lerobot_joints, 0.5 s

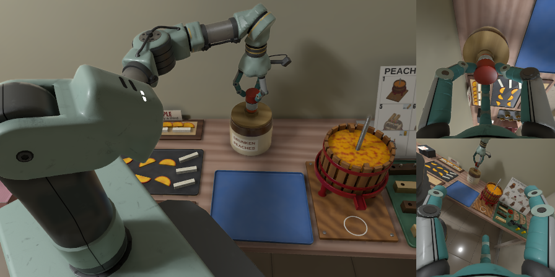R joints 6 63 45 125 -84 97 -132, 341 -318 1214, 47 82 -33, 84 -52 -11, 142, tips 0 -82 147, 71 41 147, -71 41 147. L joints 95 42 -92 65 -129 113 -114, 610 372 1007, 3 7 -100, -17 -98 -7, 38, tips 0 27 145, 23 -13 145, -24 -14 145. Torso joints 384. Base. Camera 38 -217 1606, 39 60 -70, 79 -60 -7
{"right_j1.pos": 5.6, "right_j2.pos": 62.5, "right_j3.pos": 45.2, "right_j4.pos": 125.1, "right_j5.pos": -84.3, "right_j6.pos": 96.9, "right_j7.pos": -131.6, "right_grip.pos": 100, "right_thumb_x.pos": 0.0, "right_thumb_y.pos": -81.8, "right_thumb_z.pos": 146.7, "right_index_x.pos": 70.7, "right_index_y.pos": 40.8, "right_index_z.pos": 146.7, "right_middle_x.pos": -70.7, "right_middle_y.pos": 40.8, "right_middle_z.pos": 146.7, "left_j1.pos": 94.5, "left_j2.pos": 42.0, "left_j3.pos": -91.6, "left_j4.pos": 65.1, "left_j5.pos": -129.0, "left_j6.pos": 112.9, "left_j7.pos": -113.9, "left_grip.pos": 27, "left_thumb_x.pos": 0.0, "left_thumb_y.pos": 26.9, "left_thumb_z.pos": 145.0, "left_index_x.pos": 22.8, "left_index_y.pos": -13.3, "left_index_z.pos": 145.0, "left_middle_x.pos": -23.8, "left_middle_y.pos": -13.7, "left_middle_z.pos": 145.4, "t1.pos": 383.8, "forward.pos": 0.0, "left.pos": 0.0, "turn_left.pos": 0.0}

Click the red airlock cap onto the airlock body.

{"right_j1.pos": 5.9, "right_j2.pos": 62.8, "right_j3.pos": 44.4, "right_j4.pos": 124.9, "right_j5.pos": -84.3, "right_j6.pos": 96.4, "right_j7.pos": -131.5, "right_grip.pos": 100, "right_thumb_x.pos": 0.0, "right_thumb_y.pos": -81.8, "right_thumb_z.pos": 146.7, "right_index_x.pos": 70.7, "right_index_y.pos": 40.8, "right_index_z.pos": 146.8, "right_middle_x.pos": -70.7, "right_middle_y.pos": 40.8, "right_middle_z.pos": 146.8, "left_j1.pos": 91.2, "left_j2.pos": 41.3, "left_j3.pos": -89.9, "left_j4.pos": 59.1, "left_j5.pos": -125.6, "left_j6.pos": 110.3, "left_j7.pos": -117.7, "left_grip.pos": 16, "left_thumb_x.pos": 0.0, "left_thumb_y.pos": -3.3, "left_thumb_z.pos": 128.8, "left_index_x.pos": -12.9, "left_index_y.pos": 7.8, "left_index_z.pos": 120.0, "left_middle_x.pos": 13.1, "left_middle_y.pos": 8.4, "left_middle_z.pos": 119.4, "t1.pos": 383.7, "forward.pos": 0.0, "left.pos": 0.0, "turn_left.pos": 0.0}
